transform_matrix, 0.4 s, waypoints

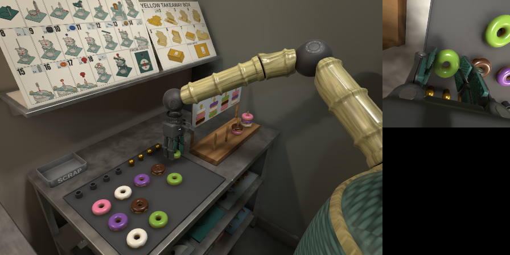R 781 59 60, 0 1 -100, -37 93 1, 49. Base. Camera 30 417 647, 75 -44 -49, -48 -87 4
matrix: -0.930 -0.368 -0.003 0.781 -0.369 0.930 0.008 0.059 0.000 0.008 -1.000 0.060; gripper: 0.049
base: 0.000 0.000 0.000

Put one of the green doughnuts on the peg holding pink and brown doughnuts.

matrix: -0.930 -0.369 -0.003 0.721 -0.369 0.930 0.008 0.001 0.000 0.009 -1.000 0.138; gripper: 0.048
